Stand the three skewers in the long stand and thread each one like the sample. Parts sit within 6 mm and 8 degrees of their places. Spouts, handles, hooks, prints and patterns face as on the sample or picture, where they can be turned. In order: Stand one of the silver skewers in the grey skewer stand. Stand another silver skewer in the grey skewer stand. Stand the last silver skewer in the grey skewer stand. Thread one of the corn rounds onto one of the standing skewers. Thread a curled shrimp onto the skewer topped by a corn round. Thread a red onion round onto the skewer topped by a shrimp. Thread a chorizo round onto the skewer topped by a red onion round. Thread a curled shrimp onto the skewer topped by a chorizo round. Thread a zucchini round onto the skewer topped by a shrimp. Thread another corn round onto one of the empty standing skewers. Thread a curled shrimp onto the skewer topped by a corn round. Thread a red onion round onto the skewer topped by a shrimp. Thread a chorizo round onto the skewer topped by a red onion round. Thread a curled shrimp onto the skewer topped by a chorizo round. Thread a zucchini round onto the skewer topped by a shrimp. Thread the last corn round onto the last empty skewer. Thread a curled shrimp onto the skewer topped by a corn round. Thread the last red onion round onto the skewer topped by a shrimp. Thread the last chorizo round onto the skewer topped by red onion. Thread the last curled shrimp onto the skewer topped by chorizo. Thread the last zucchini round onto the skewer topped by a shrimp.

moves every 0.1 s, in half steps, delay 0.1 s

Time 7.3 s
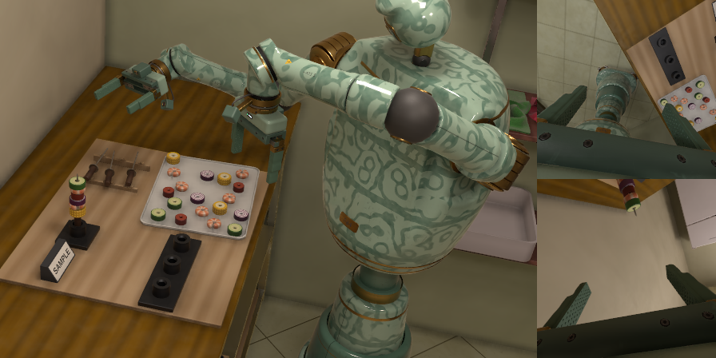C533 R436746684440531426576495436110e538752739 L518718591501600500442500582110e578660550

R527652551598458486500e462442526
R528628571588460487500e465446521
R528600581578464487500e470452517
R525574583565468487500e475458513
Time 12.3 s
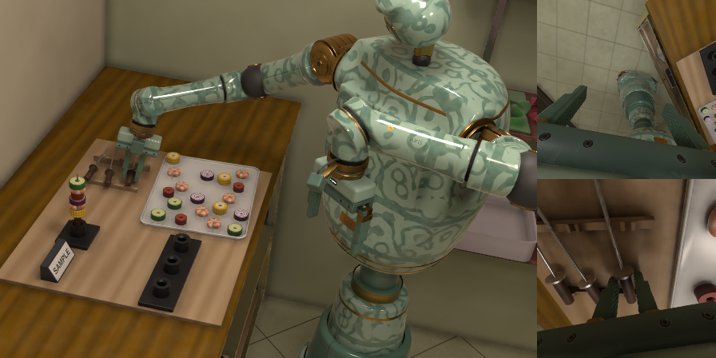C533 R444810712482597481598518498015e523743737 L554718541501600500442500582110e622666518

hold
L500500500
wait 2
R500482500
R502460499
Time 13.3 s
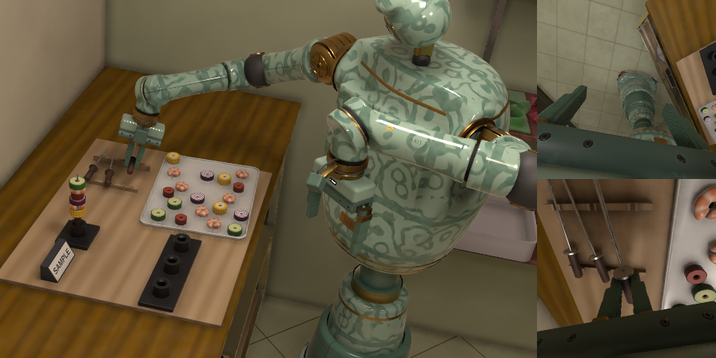C533 R445796707477597488597524506015e524737742 L554718541501600500442500582110e622666518

R521468428528480518500
R521482422528480518500
R522492420527480519500e483532464
R522496420527480519500e486546455
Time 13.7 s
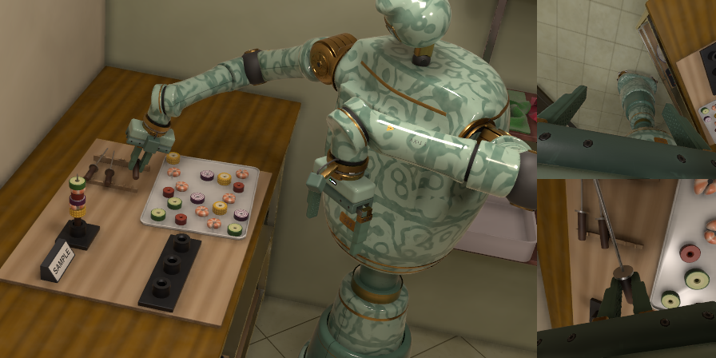C533 R450791692465594504591533526015e521735742 L554718541501600500442500582110e622666518

R523496418527480519500e485550445
R523494418528480518500e487552438
R523494418528478518500e491554430
R523494418527478519500
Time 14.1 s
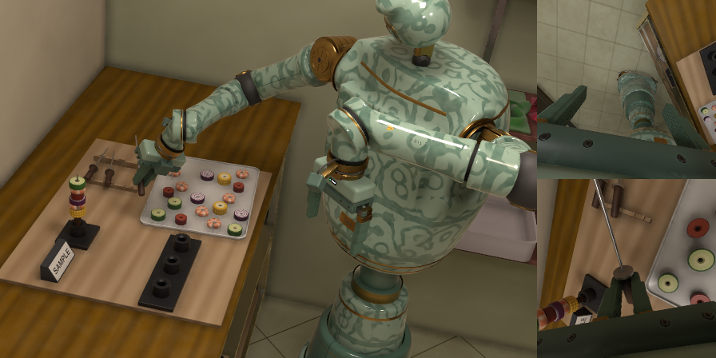C533 R455790675451586516581537546015e518745730 L554718541501600500442500582110e622666518

R523494418527480519500
R523494418528480521500
R522494420529480520500
R524496420528480518500
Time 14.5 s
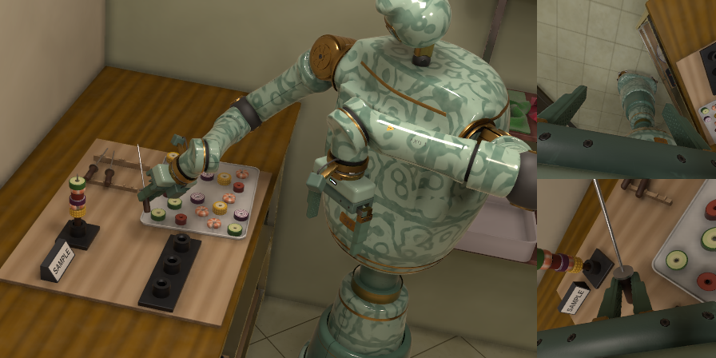C533 R459789658436573524567536565015e517755714 L554718541501600500442500582110e622666518

R524494420527480519500
R524494420527480519500
R523494418527480519500
R523494418527480519500
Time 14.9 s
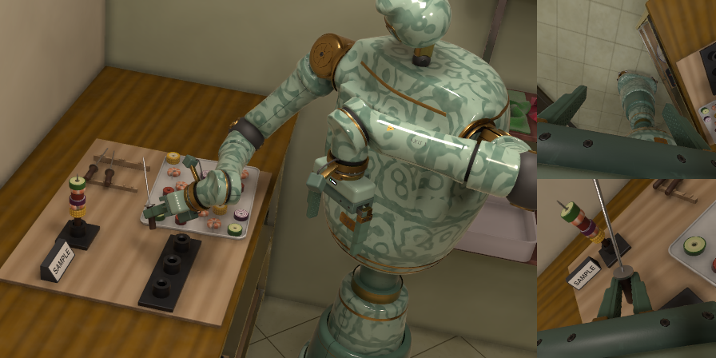C533 R464788641424558528552529580015e518761698 L554718541501600500442500582110e622666518

R523494418527480519500
R524494420528480518500
R524494420528478518500e498492432
R525496417527478519500e498488432
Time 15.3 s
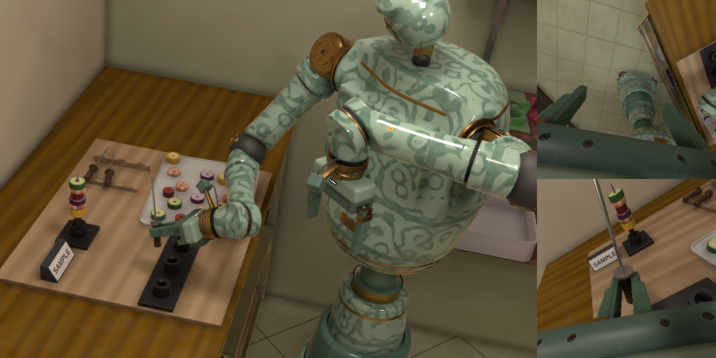C533 R469787623413541527536517592015e519763682 L554718541501600500442500582110e622666518

R525506417527480519500e504486427
R525516417525482518500
R519522435520484512500
R514522454514488507500
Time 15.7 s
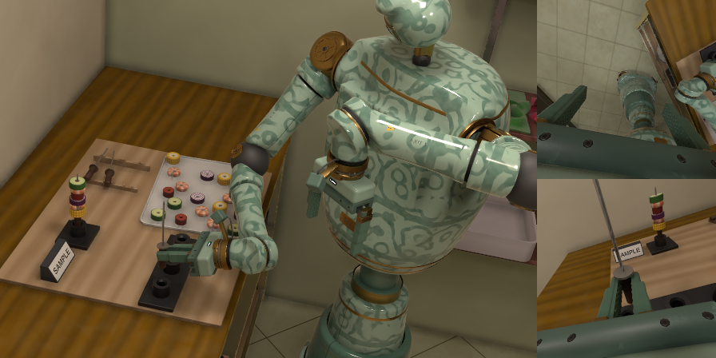C533 R474789606405523521522503598015e520760666 L554718541501600500442500582110e622666518

R506516479
hold
R501502502
R501500502500500500500
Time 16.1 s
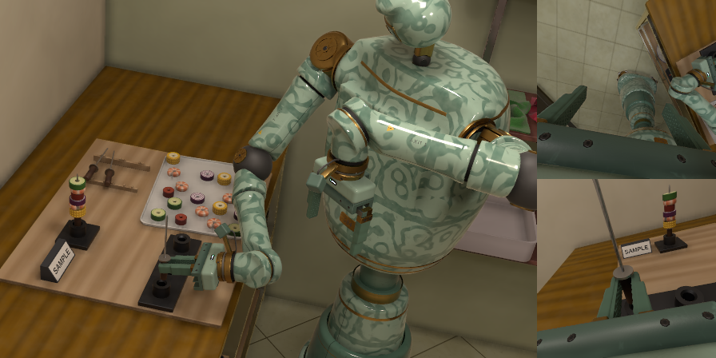C533 R475792602404521518518499598015e522759660 L554718541501600500442500582110e622666518

R501500502
R500506503
R499514506
R499522506
R498528504502502499500
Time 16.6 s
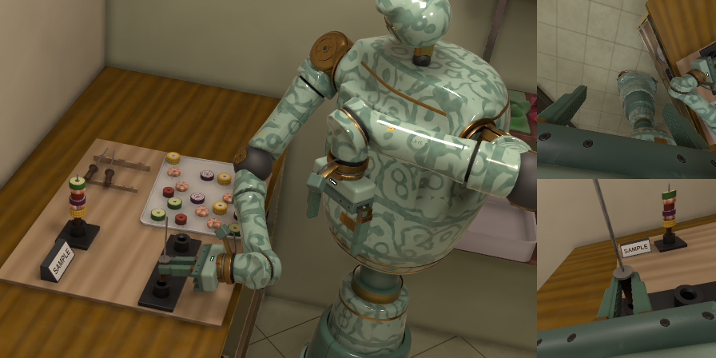C533 R475794602404521518518499598015e522759660 L554718541501600500442500582110e622666518

R500532503
R501532502
R503528500
R501520502
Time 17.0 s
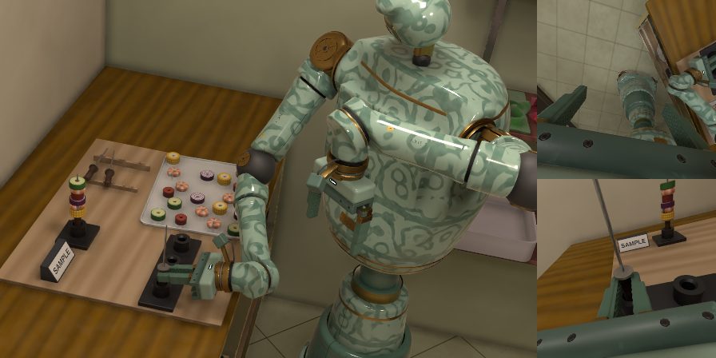C533 R474800603404520519519498598015e524760658 L554718541501600500442500582110e622666518

R501512502
hold
hold
R503498500500500500519
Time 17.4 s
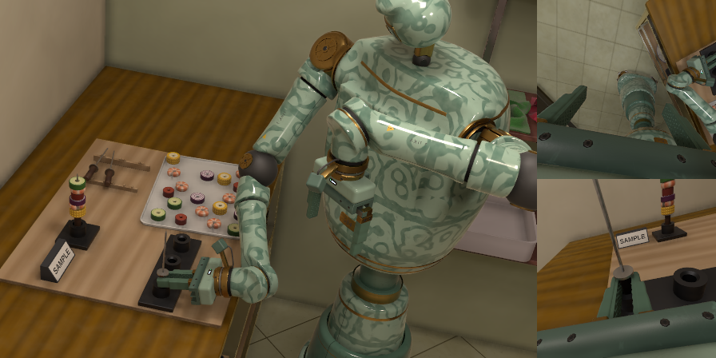C533 R474803603404521519519498598015e525760657 L554718541501600500442500582110e622666518

hold
hold
hold
R503500500
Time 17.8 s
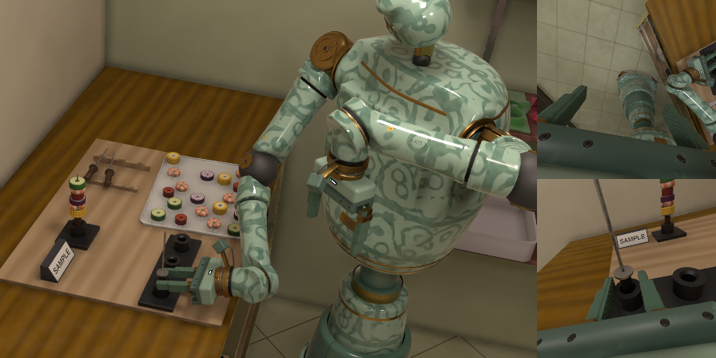C533 R474803603404521519519498598034e525760657 L554718541501600500442500582110e622666518

R519498497
R537494498499500498500
R551484512492504494500
R552472535484510490500
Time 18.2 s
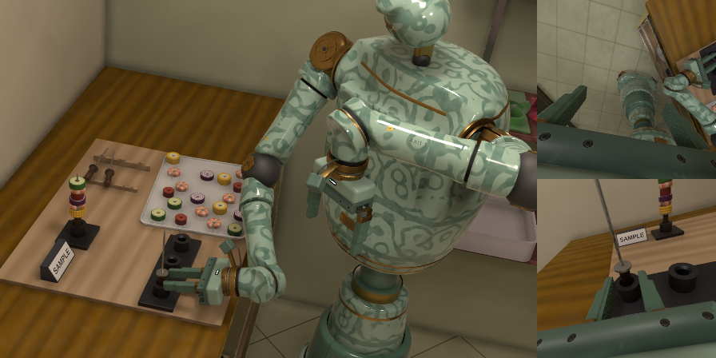C533 R480802603404522519519499598034e527761657 L554718541501600500442500582110e622666518

R531466560478514487500
R506464579473518483494e495522582
R487470584472518482500
R478476586472520482500
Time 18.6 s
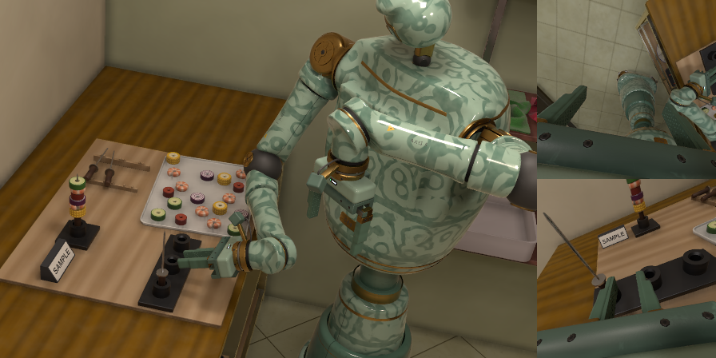C533 R485795615410536523529513595028e529767671 L554718541501600500442500582110e622666518

R469486585470520483500
R464492585470520483500
R458498584472520482500e480488579
R455502584472518482500
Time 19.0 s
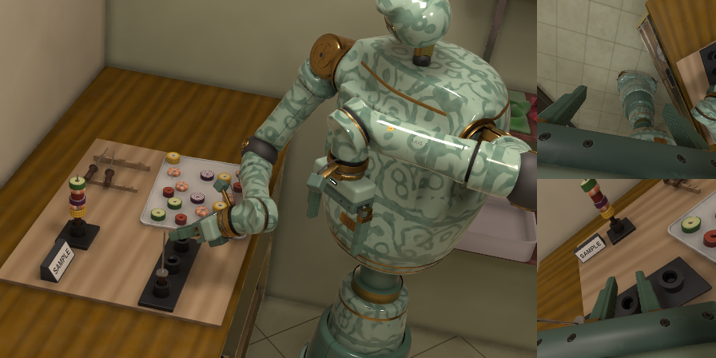C533 R479792633419553525544528585028e527768688 L554718541501600500442500582110e622666518

R453504584472518482500
R453502584472520482500
R455502584471520480500
R457504583471518480500
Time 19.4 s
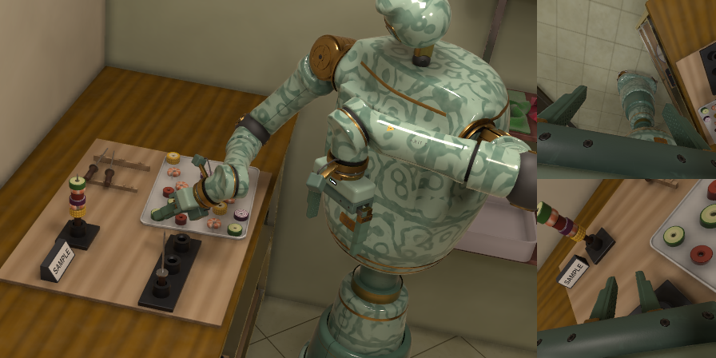C533 R469793650431568522559537571028e522762706 L554718541501600500442500582110e622666518

R454504582471518480500
R454502582471518480500e483434582
R454502582473518481500
R457502583473518481500
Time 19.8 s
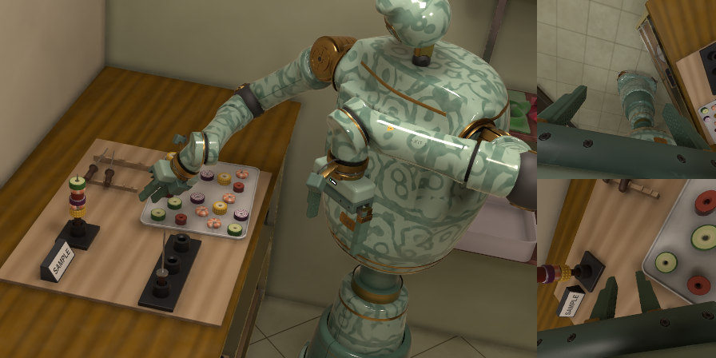C533 R459793668444581514573542554028e519751724 L554718541501600500442500582110e622666518

R457502583471518480500
R454500582471518480500
R454500582471518480500
R456502581471518480500
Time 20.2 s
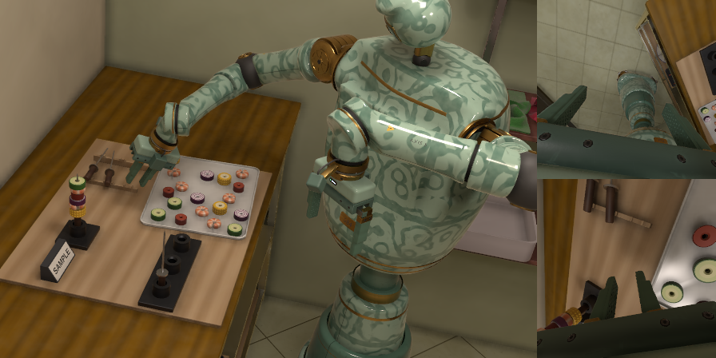C533 R450794685457590502585539535028e518736738 L554718541501600500442500582110e622666518

R454502580470518483500e505464525
R453502581470518483500e503482513
R452516579472518482500e498508494
R451530569476516484500
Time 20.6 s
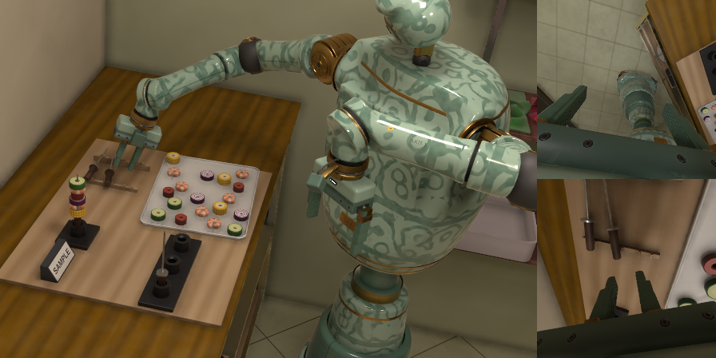C533 R439794702469594487593533515028e518728744 L554718541501600500442500582110e622666518

R463538544484510490500
R480538519493504495500
R493524504499502498500
hold
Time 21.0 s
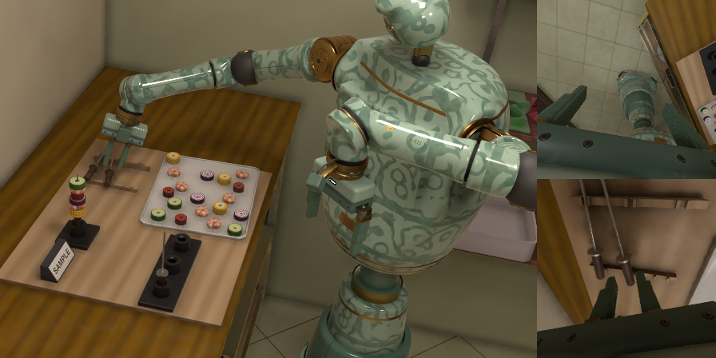C533 R432802711474594478596527505028e516734738 L554718541501600500442500582110e622666518

R502502499
hold
hold
R499506498
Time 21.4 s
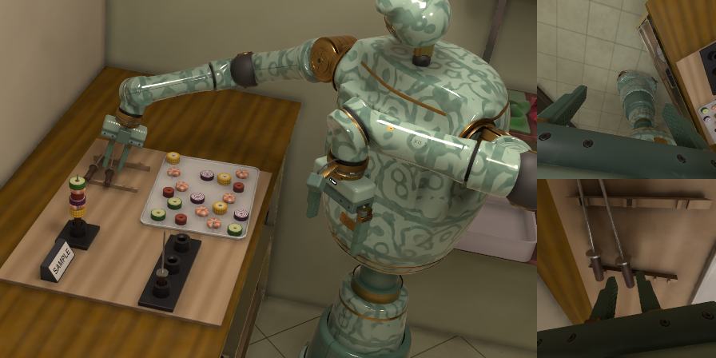C533 R432802710474594479596527505028e516735737 L554718541501600500442500582110e622666518

R497516500
R493528501
R490536501
R492532499
